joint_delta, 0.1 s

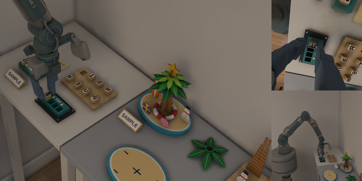R joints 1 42 114 -1 24 92, 524 -10 872, 0 0 -100, 100 -4 0, 29. Torso joints 247. Camera -76 -844 1928, 54 44 -71, 69 -72 9

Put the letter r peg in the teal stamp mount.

R496498474500529503500
